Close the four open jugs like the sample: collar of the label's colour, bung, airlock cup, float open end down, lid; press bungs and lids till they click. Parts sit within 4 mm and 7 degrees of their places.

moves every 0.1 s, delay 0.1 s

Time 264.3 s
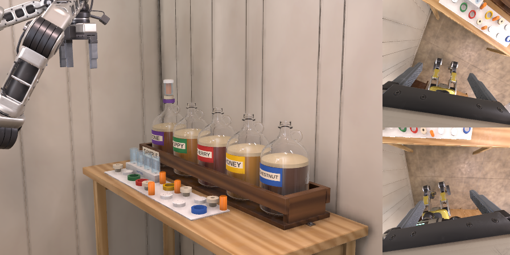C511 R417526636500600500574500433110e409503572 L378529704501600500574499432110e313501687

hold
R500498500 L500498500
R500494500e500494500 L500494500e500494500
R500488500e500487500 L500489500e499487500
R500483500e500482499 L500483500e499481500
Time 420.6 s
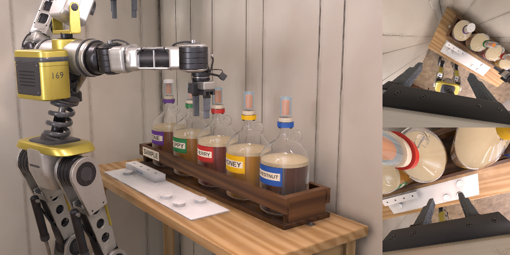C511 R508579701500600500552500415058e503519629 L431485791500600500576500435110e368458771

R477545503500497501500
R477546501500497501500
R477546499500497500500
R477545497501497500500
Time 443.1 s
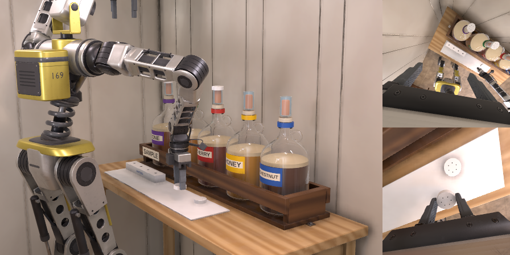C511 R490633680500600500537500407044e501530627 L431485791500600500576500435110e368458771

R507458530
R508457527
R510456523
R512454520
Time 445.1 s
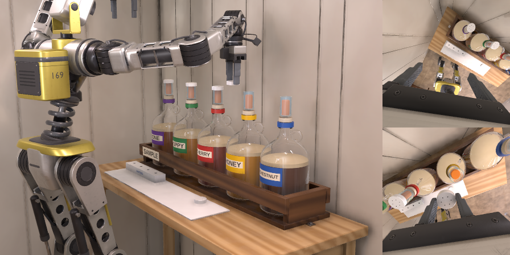C511 R540545690499600500537501407044e504515632 L431485791500600500576500435110e368458771

R529509491
R518508495
R508505498
hold
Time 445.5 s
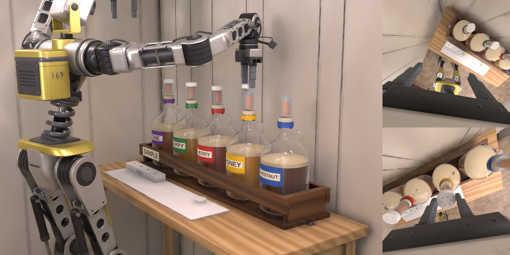C511 R551548687500600500537500407044e505515635 L431485791500600500576500435110e368458771

R500500500
hold
R500502500
R500507500
R500510500
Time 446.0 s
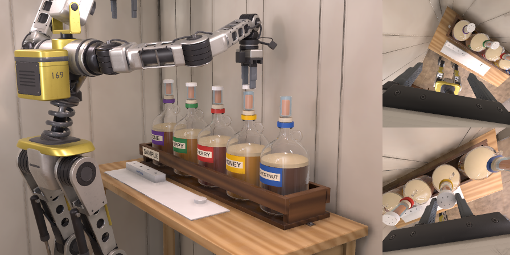C511 R551549687500600500537500407044e505515635 L431485791500600500576500435110e368458771

R500511500
R499511500
R499511500
R500510500
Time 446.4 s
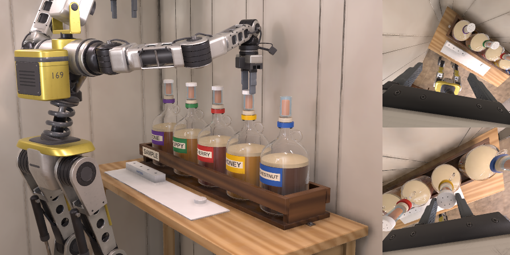C511 R551553687500600500537500407044e505516634 L431485791500600500576500435110e368458771

R501514500
R501515500
hold
R500514499
hold
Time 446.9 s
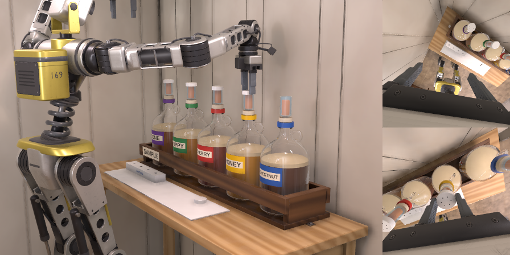C511 R550554687502600501536500407044e505516633 L430485791500600500576500435110e368458772

hold
R500507500
R500501500499500502514
R500500500
hold
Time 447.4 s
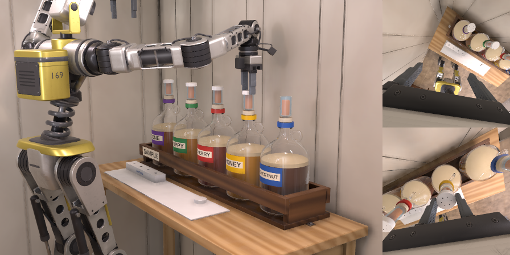C511 R551554687500600500536500407056e505516634 L431485791500600500576500435110e368458771

hold
R499498500
R499491500
R495483501
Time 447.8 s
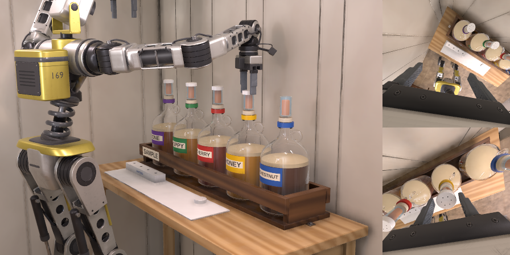C511 R550554687500600500536500407058e505516634 L431485791500600500576500435110e368458771

R480481506
R465486510501500499500
R457497512501501498500
R455508513
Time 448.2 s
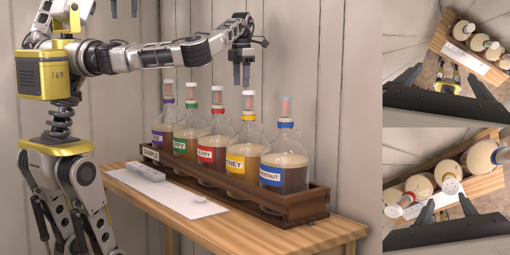C511 R542547689501600500537500407058e504516632 L431485791500600500576500435110e368458771

R456520513500501499500
R459529512500501499500
R464536510501501499500
R468540507501501499500
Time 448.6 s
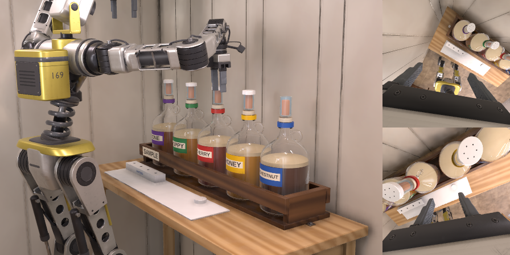C511 R523554695504600501535499406058e502518628 L431485791500600500576500435110e368458771

R471543505501501499500
R475545503501502498500
R478546500501502498500
R481547498501501498500
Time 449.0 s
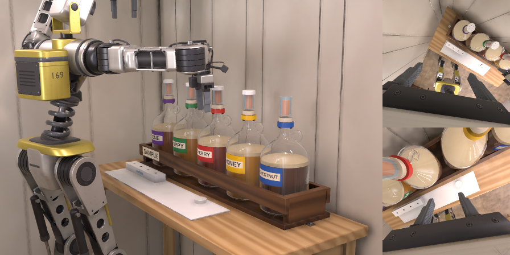C511 R511573697507600501533499406058e501520625 L431485791500600500576500435110e368458771

R485548495502501498500
R488548493502501498500
R490548491501501498500
R493549489501501498500
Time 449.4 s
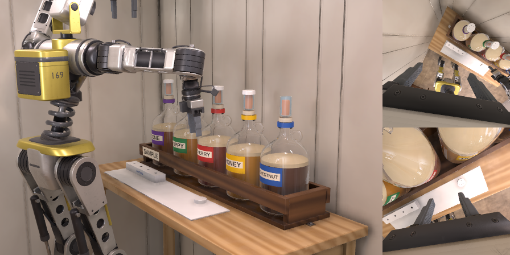C511 R504594695510599503531500405058e500523623 L431485791500600500576500435110e368458771

R497549486501502498500e502505502
R499548483e502505503
R502546481501501498500e502505503
R505545478501501498500
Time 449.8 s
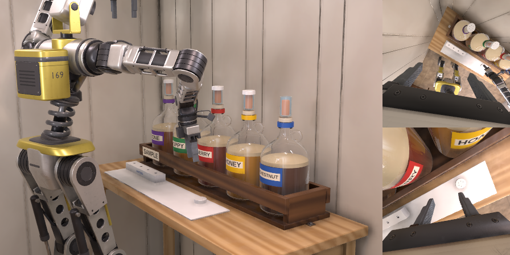C511 R502615690513599504529500404058e500526625 L431485791500600500576500435110e368458772

R507541477501501498500
R508537477
R508529481500501499500
R507520485500501498500
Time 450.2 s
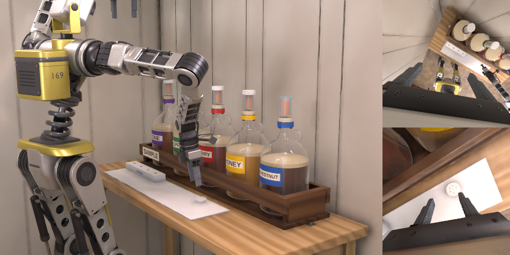C511 R505634680515599505528500404058e501529626 L431485791500600500576500435110e368458771

R504510492
R501503498
hold
hold
